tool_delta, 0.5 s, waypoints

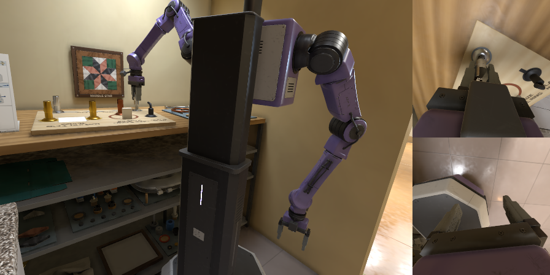R 421 661 789, 0 100 0, 81 0 -58, 94. L -391 139 1246, 0 100 0, 75 0 -66, 29. Base. Camera 1082, 2 27 96, 100 -7 0

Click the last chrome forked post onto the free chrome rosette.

R500500500 L500501514500500500471 B500500500
